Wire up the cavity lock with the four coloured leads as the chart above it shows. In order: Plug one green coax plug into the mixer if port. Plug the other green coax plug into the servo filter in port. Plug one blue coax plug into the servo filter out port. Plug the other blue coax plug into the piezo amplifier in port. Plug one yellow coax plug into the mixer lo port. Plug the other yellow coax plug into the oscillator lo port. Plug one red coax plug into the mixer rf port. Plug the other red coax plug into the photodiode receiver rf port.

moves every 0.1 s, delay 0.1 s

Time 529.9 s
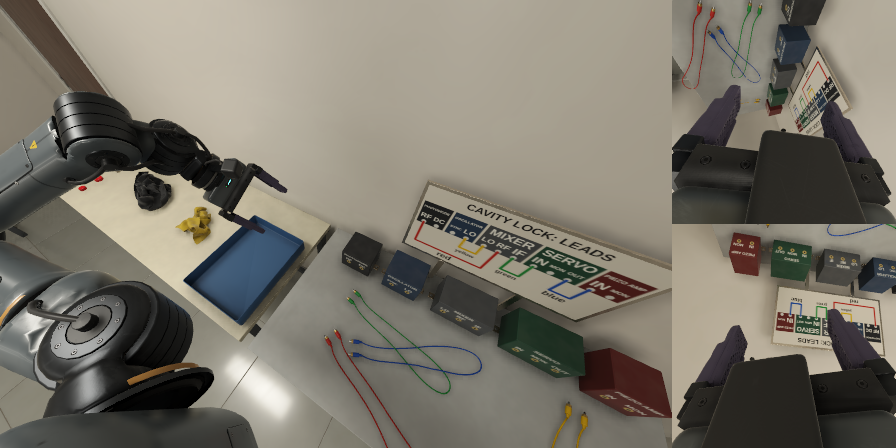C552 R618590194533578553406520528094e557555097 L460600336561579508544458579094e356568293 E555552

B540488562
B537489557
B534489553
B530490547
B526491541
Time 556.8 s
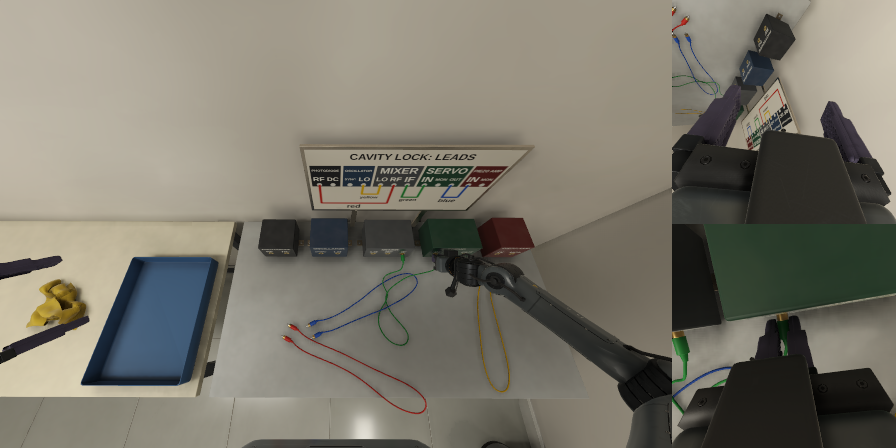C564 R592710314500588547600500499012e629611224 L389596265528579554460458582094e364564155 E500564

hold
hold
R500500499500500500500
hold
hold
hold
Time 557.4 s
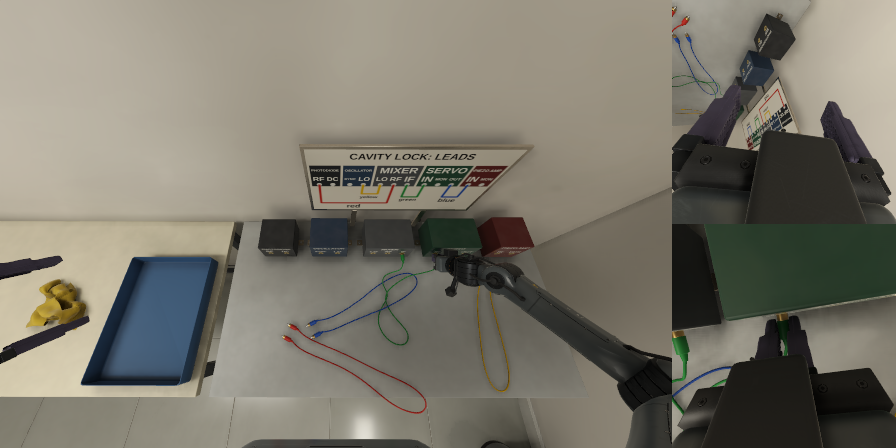C565 R591710314500588547600500500012e629611224 L389596265528579554460458582094e364564155 E500564

R500500500
hold
hold
hold
R500500500500500500519
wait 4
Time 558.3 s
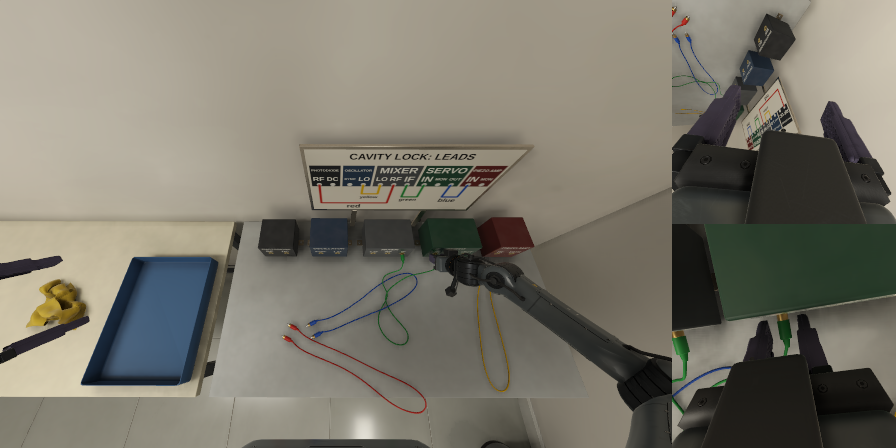C565 R591710314500588547600500500031e629611224 L389596265528579554460458582094e364564155 E500564

hold
R500498498
R499490492499499500500
R497481486499497500500
R487478481500491500500
R477480478500485500500
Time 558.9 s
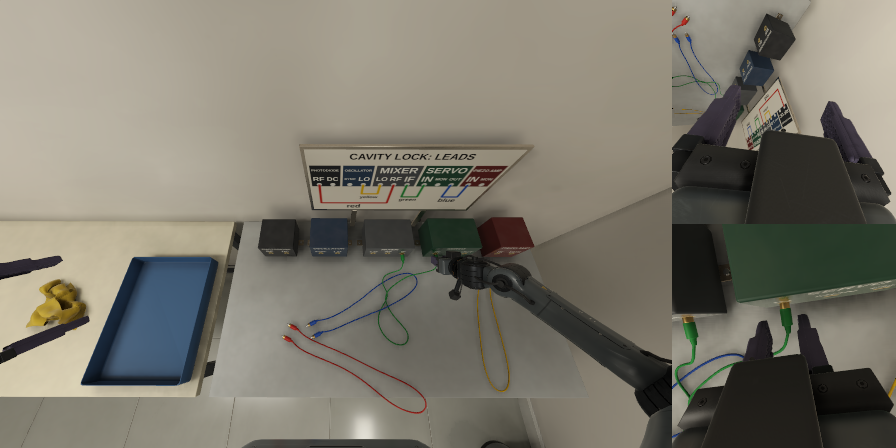C565 R590704310498589546600500504031e631608223 L389596265528579554460458582094e364564155 E500564

R469487479500483500500
R466493480500482500500
R464498481500481500500
R464500482500482500500
R463501482499482500500
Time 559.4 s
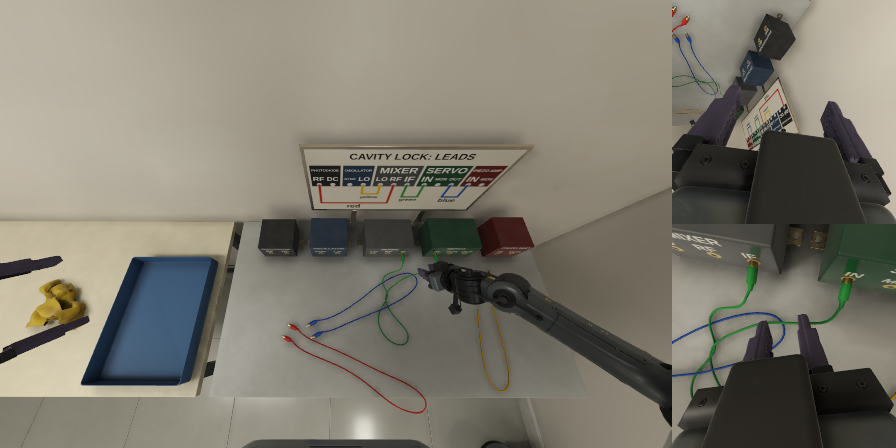C565 R572699298483589543593500537031e634604220 L389596265528579554460458582094e364564155 E500564

R463501481499481500500
R464500482500482500500
R465501481500482500500
R464501481500482501500
R464500482500482501500e493509510
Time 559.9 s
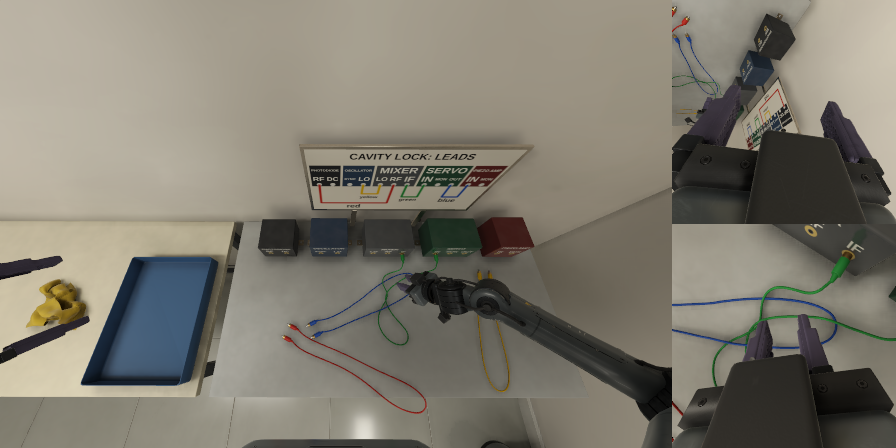C565 R552699288470589534574500567031e631609221 L389596265528579554460458582094e364564155 E500564

R464500481500481500500
R465500482500481500500
R465501481500482500500
R465501480500482500500
R465500481500482500500
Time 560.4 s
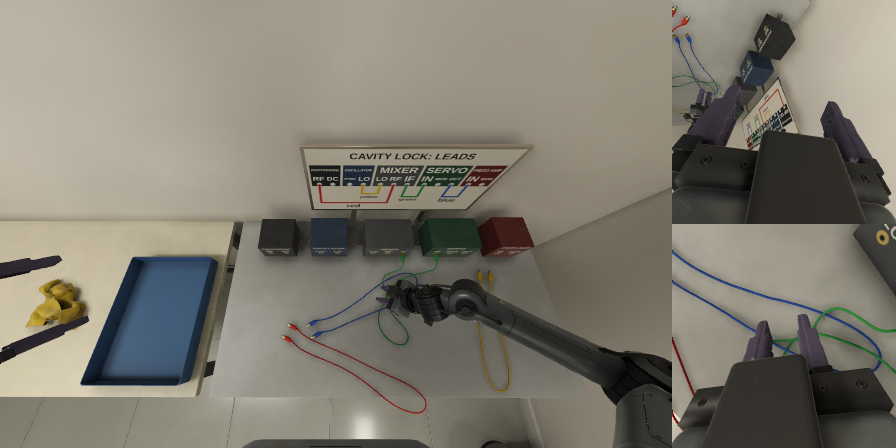C565 R532699277459589522546500589031e626615227 L389596265528579554460458582094e364564155 E500564

R466500481500482500500
R466501481499482499500
R465501481499482499500
R465500481500482500500
R466500480500481500500
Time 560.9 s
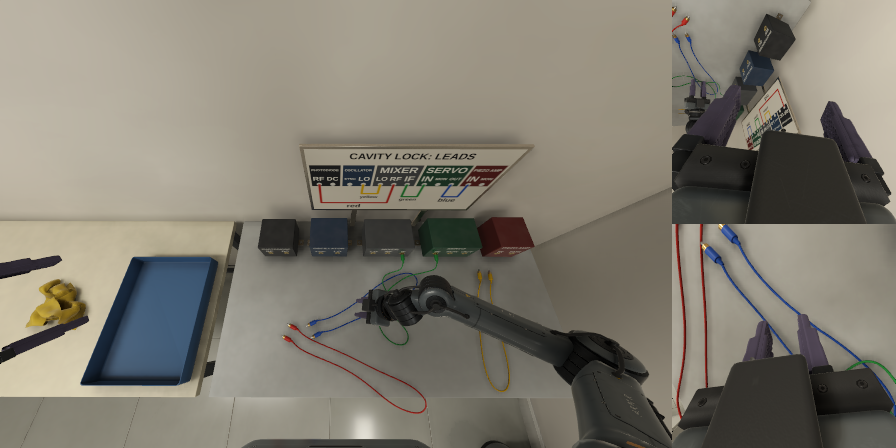C565 R512700266455589506513500599031e615624235 L389596265528579554460458582094e364564155 E500564

R466501480500481500500
R466501481500482500500
R467502480500482500500
R467505481500482500500
R469510482500483500500e465508517
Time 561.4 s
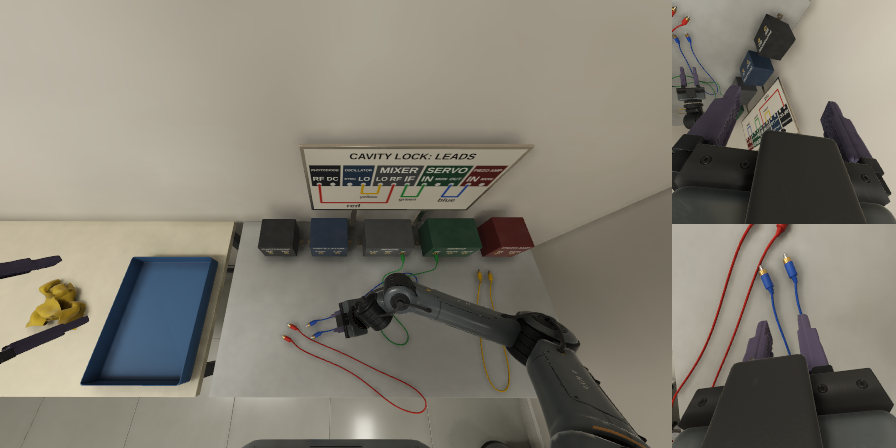C565 R494700255456589490477499597031e599632245 L389596265528579554460458582094e364564155 E500564

R473515483500484500500
R481517488500489500500
R488516493500494500500
R495509497
R499503499
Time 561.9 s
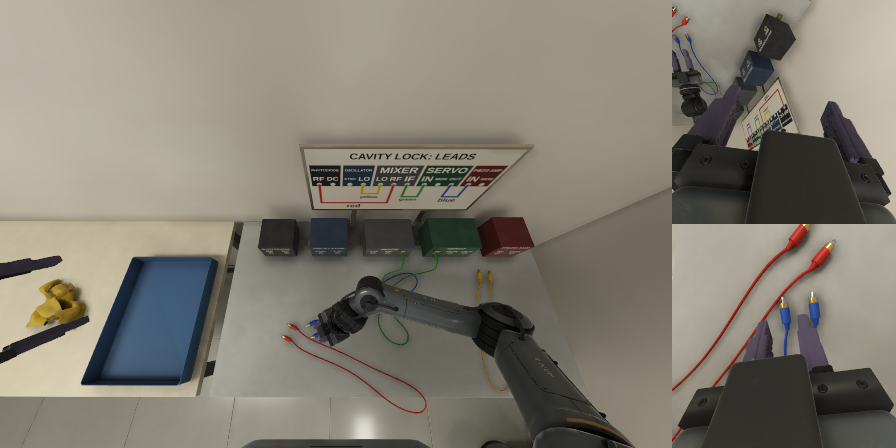C565 R482709249459589481457499590031e584636250 L389596265528579554460458582094e364564155 E500564

hold
hold
R497507499
R494515498499500499500
R493518498
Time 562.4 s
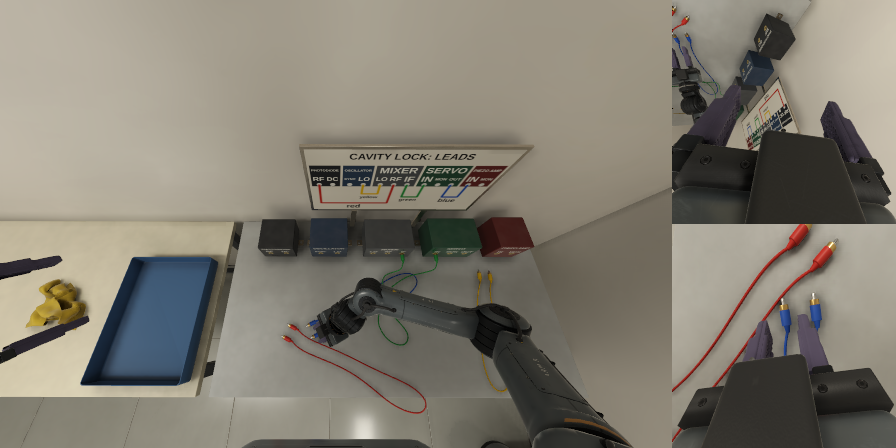C565 R481711248459589481457499590031e583637249 L389596265528579554460458582094e364564155 E500564

R494517499
R496514498500501500500
R498511498
R499507500
R500502500
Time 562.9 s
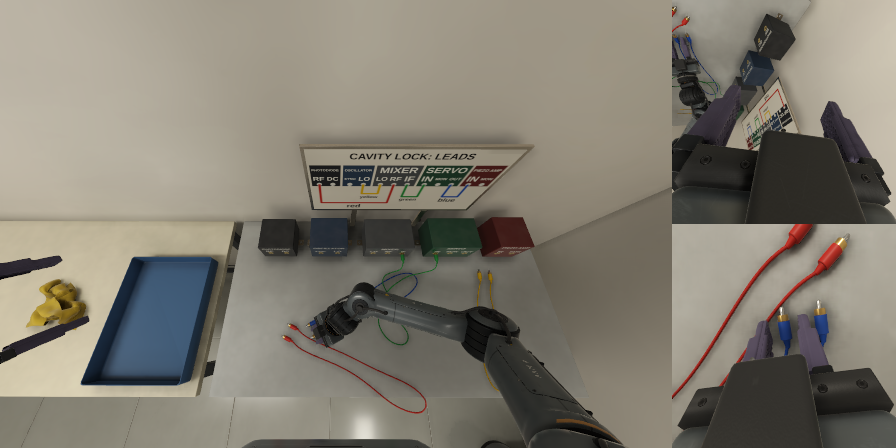C565 R479719247460589480457500590031e579640248 L389596265528579554460458582094e364564155 E500564

hold
hold
R500500500500500500468
hold
hold
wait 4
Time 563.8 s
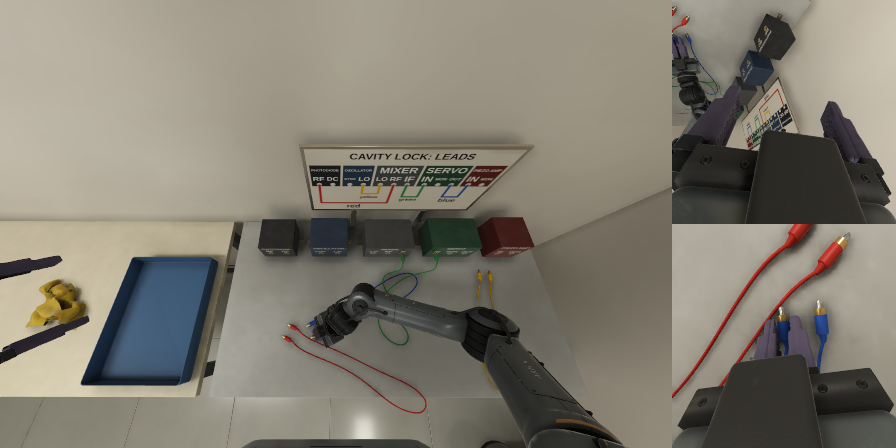C565 R479719247460589481457500590013e579640248 L389596265528579554460458582094e364564155 E500564

hold
R501494501
R503484502500502500500
R510475505500506500500
R519469508500511500500
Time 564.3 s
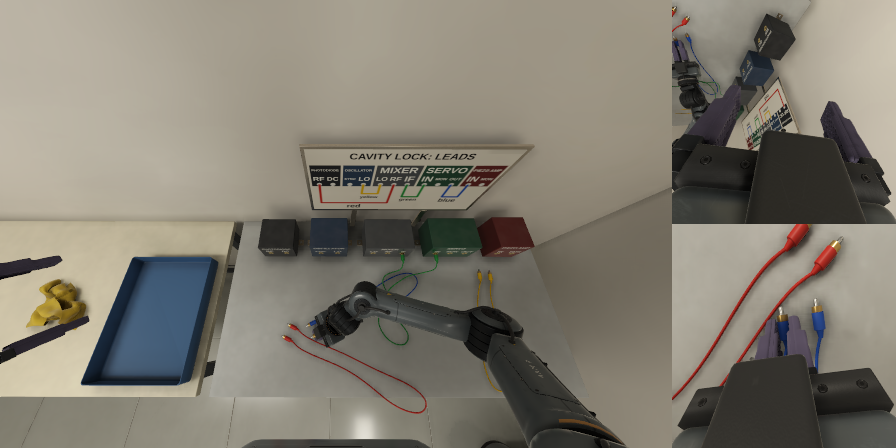C565 R480714248459589482460500592012e580639248 L389596265528579554460458582094e364564155 E500564

R529472511500515500500
R537482514500517500500
R542491516499518500500
R544496518500519500500
R545499518500518500500
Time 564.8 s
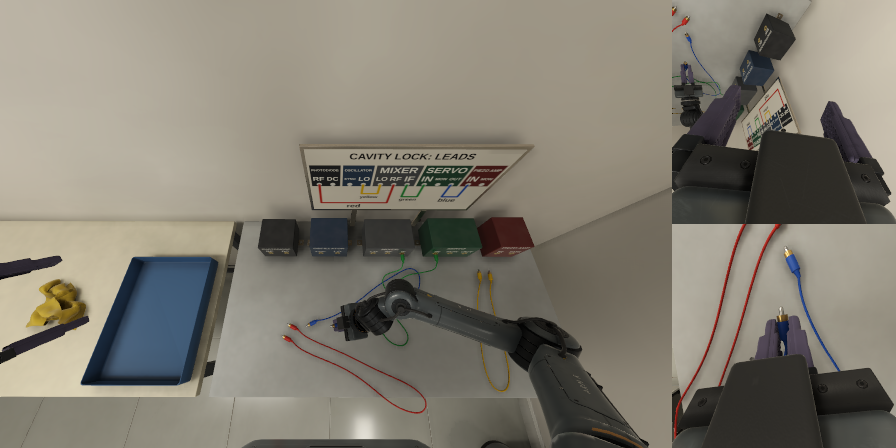C565 R499703256455589495489501599012e600633242 L389596265528579554460458582094e364564155 E500564

R544499517500518500500
R544499517500518500500
R545499517500518500500e531475481
R545499518500518500500
R545499518500518500500
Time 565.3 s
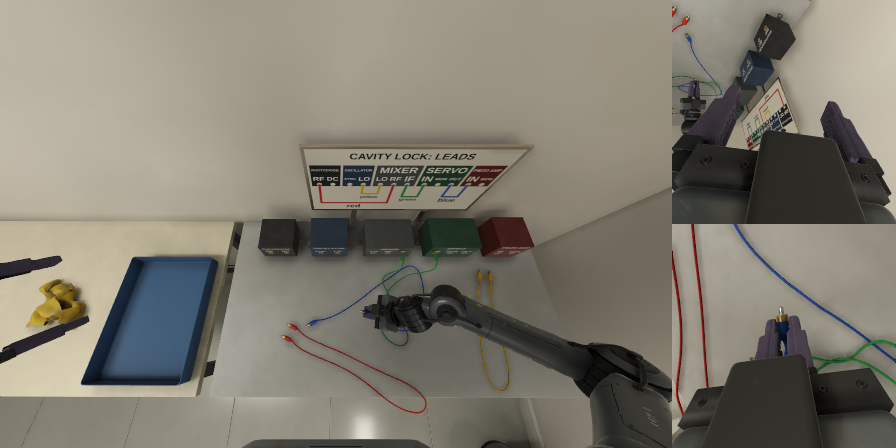C565 R524703265456589510524501597012e620621230 L389596265528579554460458582094e364564155 E500564

R545499516500518500500
R545499517501518499500
R545498518501518499500
R545499517500518500500
R546499517500518500500
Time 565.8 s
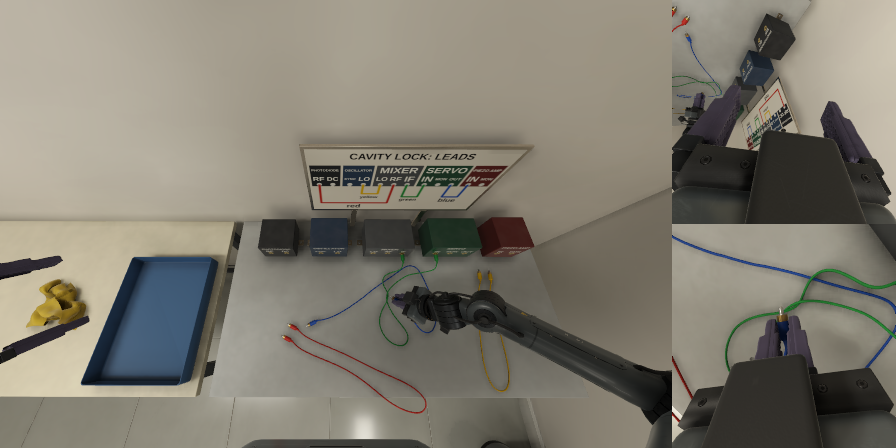C565 R549702275463590525556500583012e632608220 L389596265528579554460458582094e365564155 E500564

R546499517500518500500
R546499517500518500500
R546498516500518500500
R546498516500518499500
R546499516500518499500
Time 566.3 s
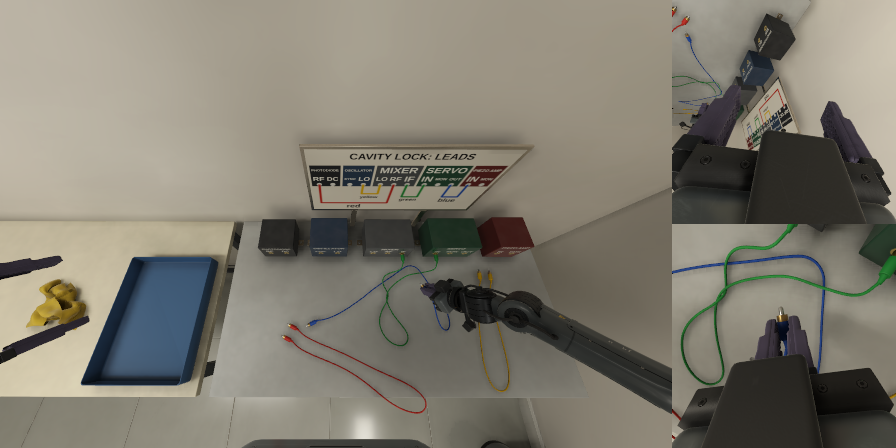C565 R575701284474590536581500558012e637597215 L389596265528579554460458582094e364564155 E500564

R546499517501518500500
R547499517501518500500
R546499516500518500500
R546498516500518500500
R545501517500518499500
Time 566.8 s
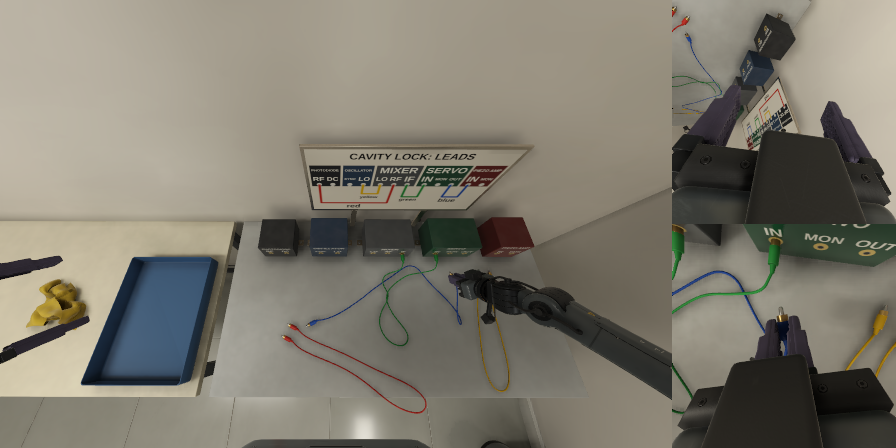C565 R601701294488589543596500527012e639591213 L389596265528579554460458582094e364564155 E500564

R543505520500518499500
R533511522500515500500
R520516522500510500500e493518513
R510517520500506500500
R504514516
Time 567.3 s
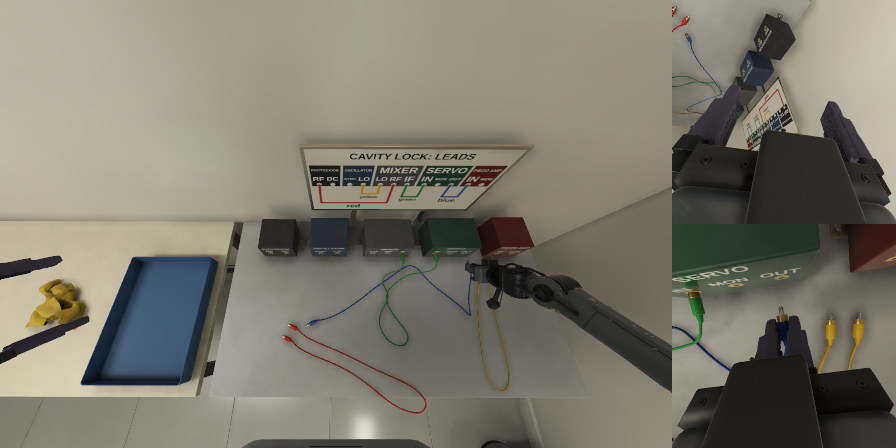C565 R619706305500590544600500501012e638595216 L389596265528579554460458582094e364564155 E500564

R501510509
hold
hold
hold
hold
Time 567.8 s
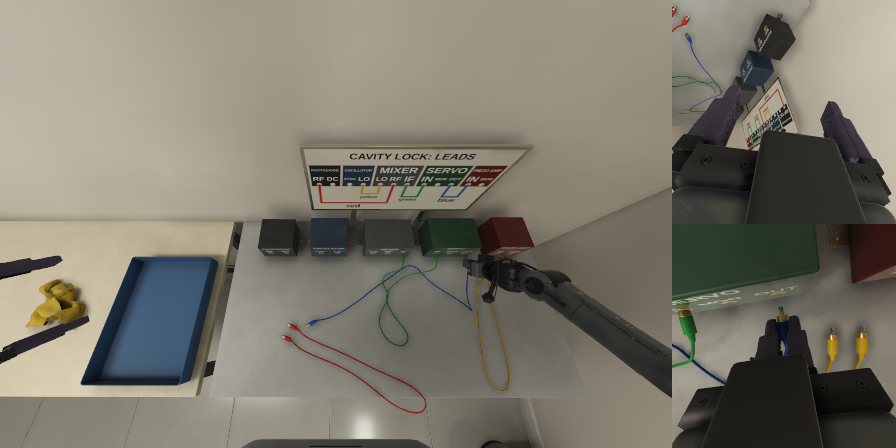C565 R619710308500590544600500499012e635601219 L389596265528579554460458582094e364564155 E500564

hold
hold
hold
hold
hold
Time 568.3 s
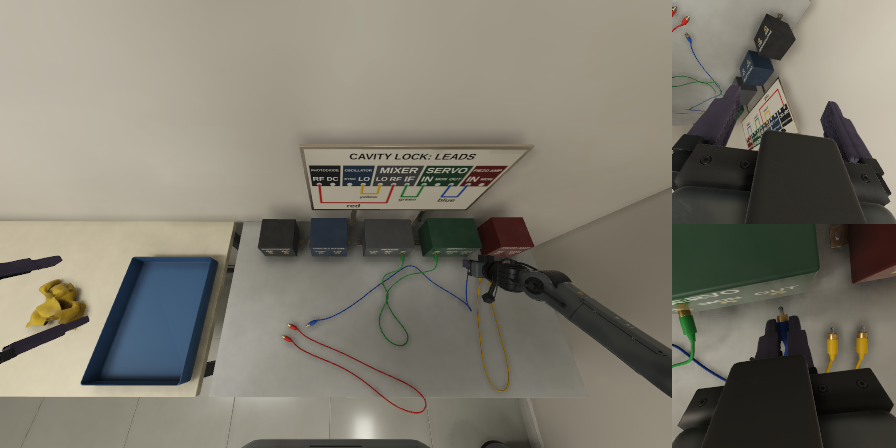C565 R619710308500590544600500500012e635601219 L389596265528579554460458582094e364564155 E500564

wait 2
R500500503
R500500506
R500500507
R500500506
R499500506
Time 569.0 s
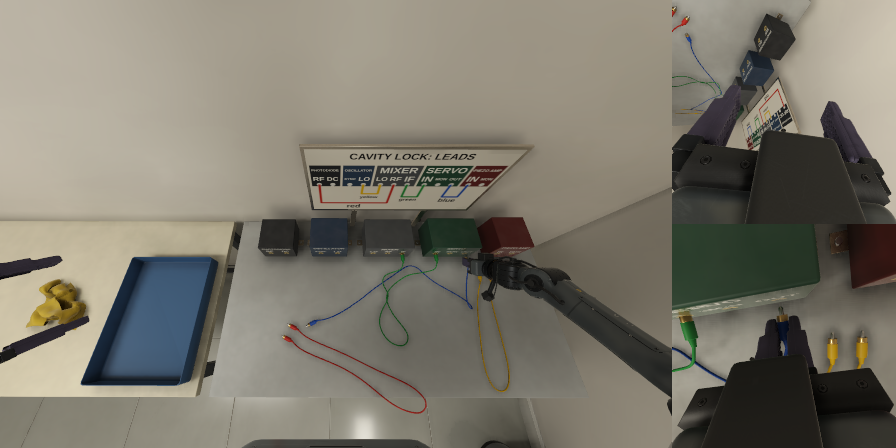C565 R620710310500590544600500500012e635602220 L389596265528579554460458582094e364564155 E500564

R500500506
R500499506501500500500
R500498508502500500500
R500496512503500500500
R500495515
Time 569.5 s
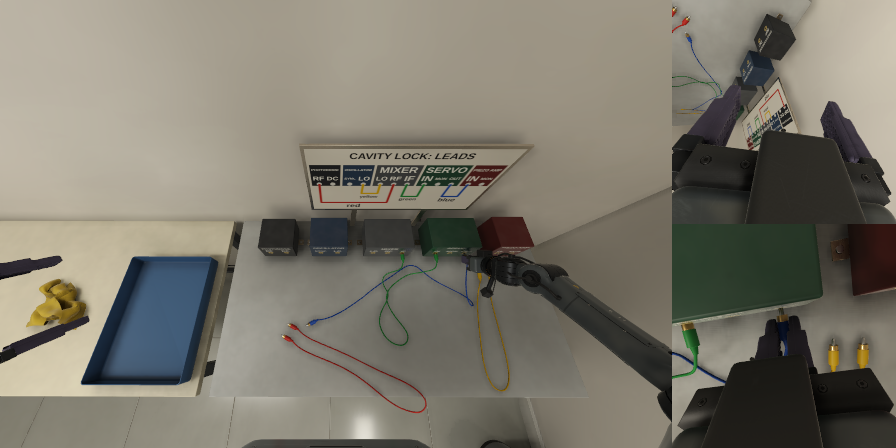C565 R619710313500590545600500500012e634603222 L389596264528579554460458582094e364564155 E500564

R500494518504501500500
R500493521
R500492523506501500500
R500492525
R500491522506500501500
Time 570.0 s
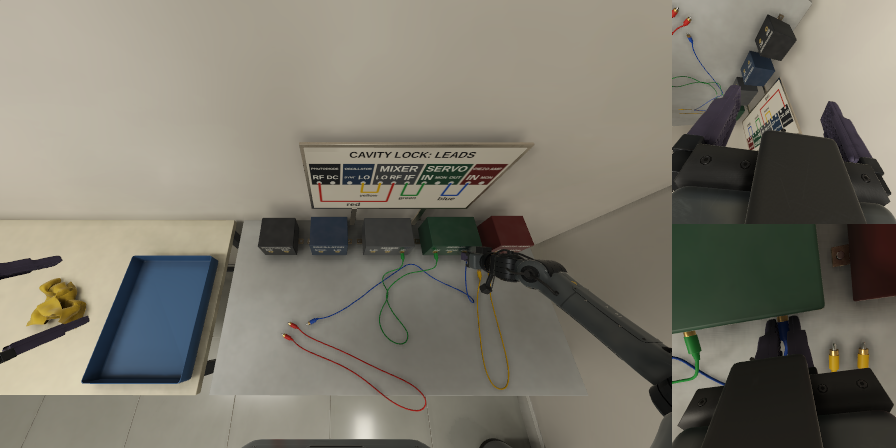C565 R619710315501590545600500499013e633604224 L389596264528579554460458582094e364564156 E500564

R500491521
R500493518505500500500
R500494513504500500500
R500496509503500500500
R500497505502500500500
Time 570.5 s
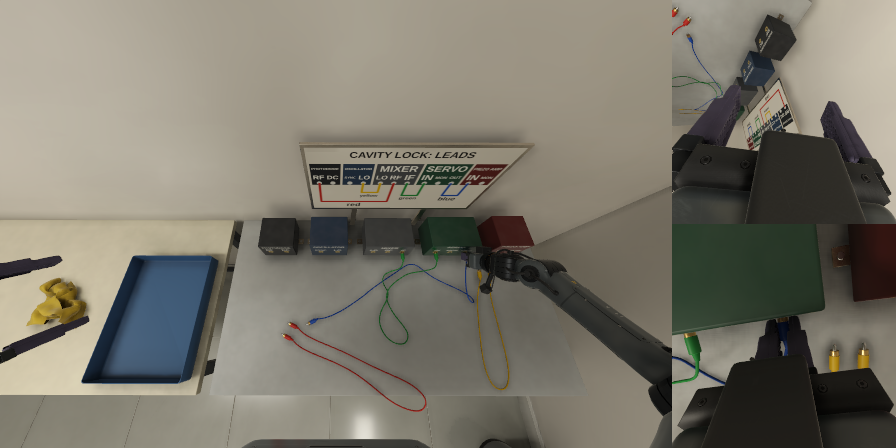C565 R619710315500590544600500500012e633604224 L389596264528579554460458582094e364564156 E500564

R500499501501500500500
R500500498500499500500
R500501497
hold
hold
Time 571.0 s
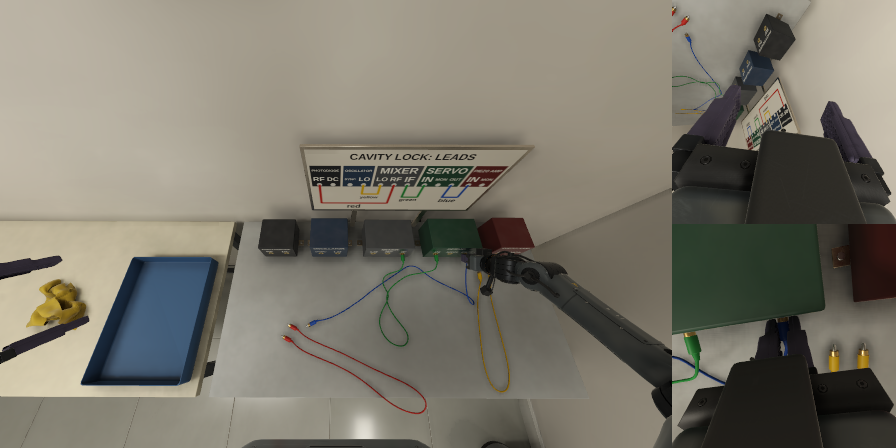C564 R620710314500590544600500500012e633604222 L389596265528579554460458582094e364564155 E500564

R500501497499500500519
hold
hold
hold
hold
hold
